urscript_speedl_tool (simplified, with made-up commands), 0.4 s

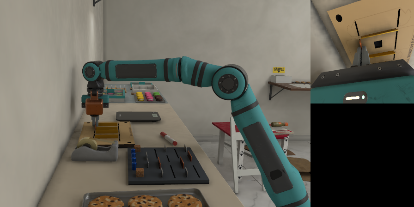R -247 366 1303, -1 100 0, 99 1 14, 2. Base. Camera 404, 1 20 98, 100 -3 0

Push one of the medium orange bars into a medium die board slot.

speedl(in_tool([0.000, 0.000, 0.028, 0.00, 0.00, 0.00]), a=5)
rq_move(255)
set_base([0.000, 0.000, 0.000])
